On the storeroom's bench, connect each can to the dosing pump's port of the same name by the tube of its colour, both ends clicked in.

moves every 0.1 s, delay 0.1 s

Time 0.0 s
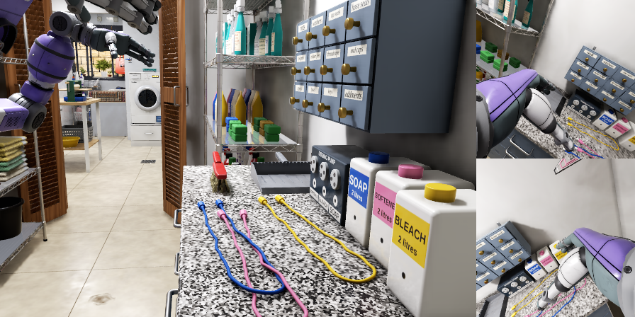C513 R464484375545548575586499449096t515488623i521606624m504606625r487607622e436519306 L431490527563551442431502428096t515512623i521394624m504394625r487393622e347532536

hold
B501502499
B503507497
B507514495
B510520493
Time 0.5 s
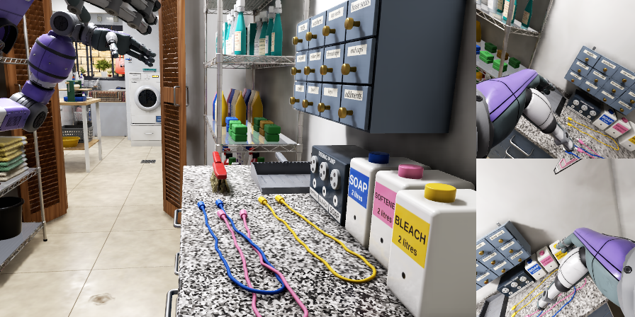C513 R464484376545548575586499449096t515488623i521606624m504606625r487607622e435519307 L432490528563552441431502428096t515512623i521394624m504394625r487393622e347532537

B512526490
B514530488
B516533487
B517534487
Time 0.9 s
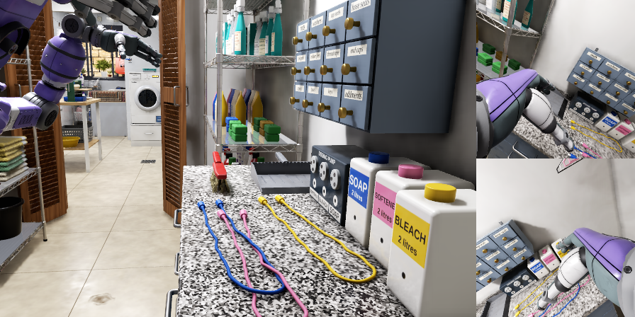C513 R462484387548548573584499446096t515488623i521606624m504606625r487607622e431519320 L435490541561551439428502430096t515512623i521394624m504394625r487393622e351532554

B516532488
B515531488
B513527489
B511522491
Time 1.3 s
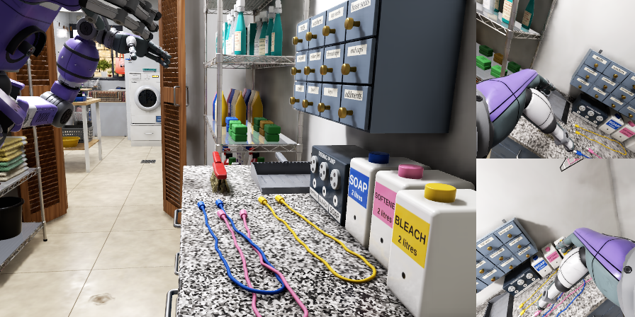C513 R461484398550548572582499443096t515488623i521606624m504606625r487607622e428519330 L439490552558551437426502433096t515512623i521394624m504394625r487393622e355532566

B508517494
B505510496
hold
hold
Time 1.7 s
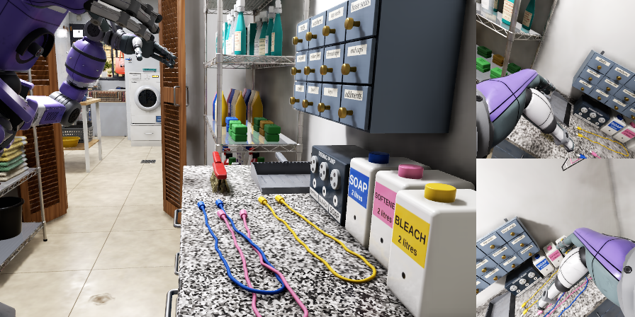C513 R460484404552548571581499442096t515488623i521606624m504606625r487607622e426519337 L441490558557551436425502434096t515512623i521394624m504394625r487393622e358532574

B500500500
R500500500
R502500503500499501500
R505501503500498501500
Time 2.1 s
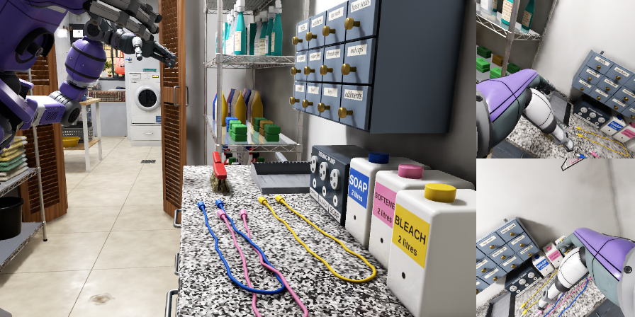C513 R461484403552548571581499442096t515488623i521606624m504606625r487607622e426519337 L441490558557551436425502434096t515512623i521394624m504394625r487393622e358532574

R508503503500496502500
R511504505500494503500
R514505508500493503500
R517506510500492504500e510508505 Le501500500
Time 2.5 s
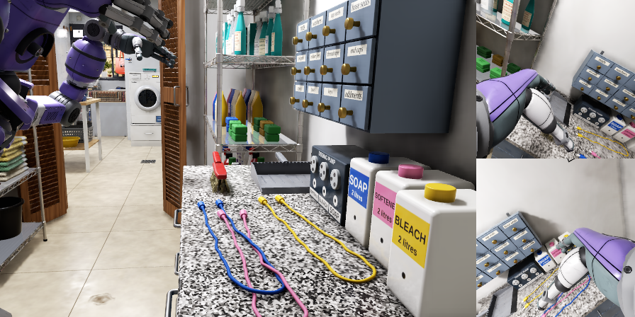C513 R464485405545550574585502448096t515488623i521606624m504606625r487607622e427520338 L441490558557551436425502434096t515512623i521394624m504394625r487393622e358532574

R519507511500490504500e511508507
R522508514500489504500e514509506
R525511517500488504500e514509507
R526513520500488503500e515510509
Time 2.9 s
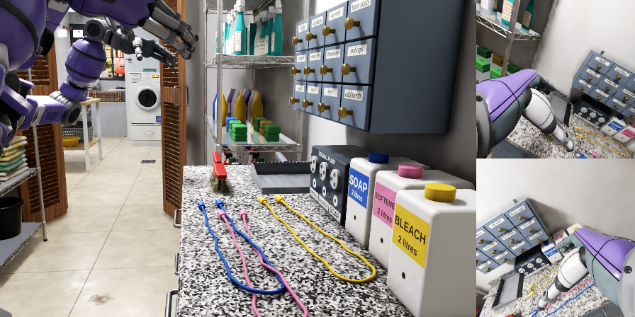C513 R473488411529553580592508461096t515488623i521606624m504606625r487607622e431524340 L441490558557551436425502434096t515512623i521394624m504394625r487393622e358532574

R528515523500487503500e517510511
R529516525499486503500e518510512
R530518528499486503500e519508514
R529520532499487502500e518507514
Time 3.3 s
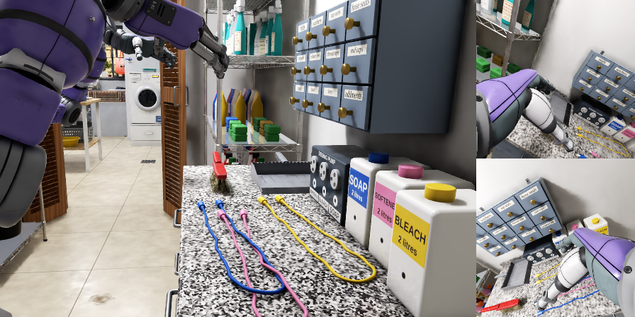C513 R484495421509555583597512481096t515488623i521606624m504606625r487607622e439528345 L442490558557551436425502434096t515512623i521394624m504394625r487393622e358532574

R529524535498486501500e518506515
R528526537497487500500e517504515
R527528537497488499500e517502517
R525529537496489498500e516501517
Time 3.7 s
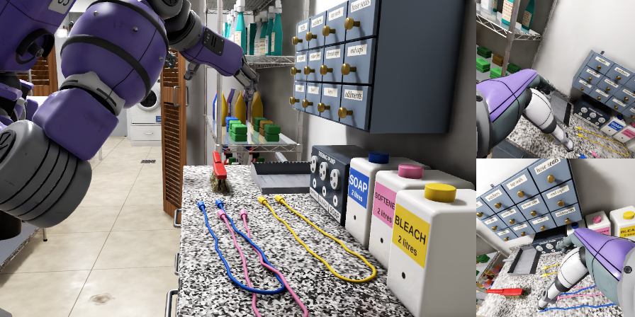C513 R496506437491558581599513501096t515488623i521606624m504606625r487607622e447530352 L442490558557551436425502434096t515512623i521394624m504394625r487393622e359533574

R522531537495489497500e516500518
R520533536495490497500e515498518
R519533533494491496500e512497515
R516532529494492495500e512494516
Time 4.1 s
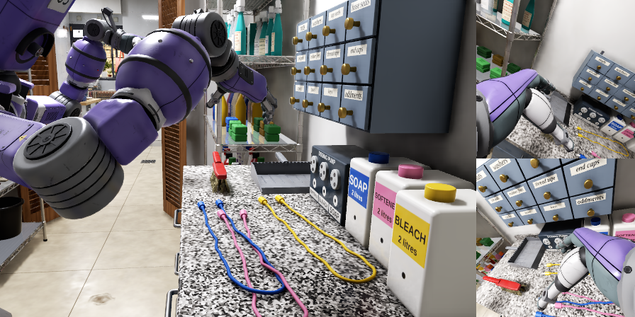C513 R505520452480564574598510517096t515488623i521606624m504606625r487607622e454530360 L442490558557551436425502434096t515512623i521394624m504394625r487393622e358532574

R515532527493492495500e512495517
R513531524493493495500e510495515
R512527519493494494500e508495513
R510525515493495494500e506494510
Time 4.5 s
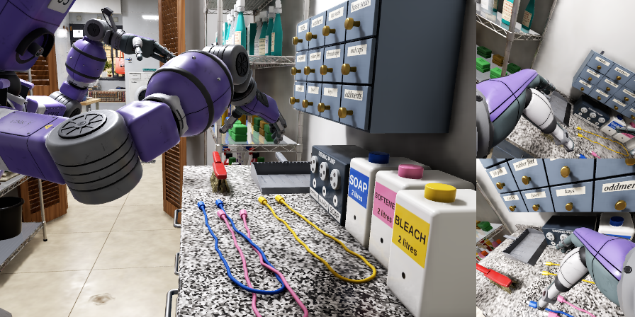C513 R512534463477573564596505528096t515488623i521606624m504606625r487607622e459528367 L442490558557551436425502434096t515512623i521394624m504394625r487393622e358532574

R509522512494496495500e505495509
R508518509495497496500e505495509
R506514507496497497500e503496506
R504511504497498497500e502498504
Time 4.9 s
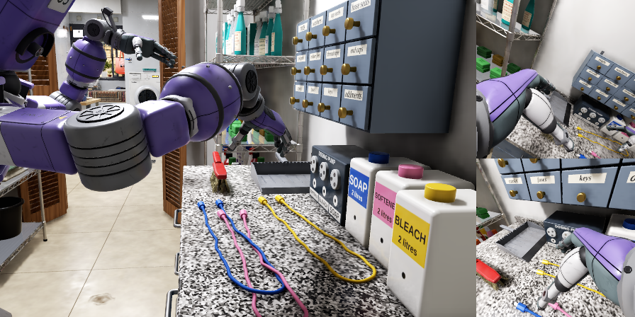C513 R516543468479580556594502534096t515488623i521606624m504606625r487607622e462526372 L441490558557551436425502434096t515512623i521394624m504394625r487393622e358532574

R503507503498499498500e501498502
hold
hold
hold
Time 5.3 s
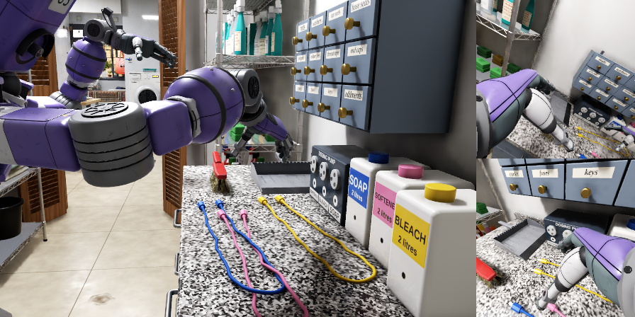C513 R517545469480582554594500535096t515488623i521606624m504606625r487607622e463525373 L442490558557551436425502434096t515512623i521394624m504394625r487393622e358533574

hold
hold
B501502499
B503507498
B507513495
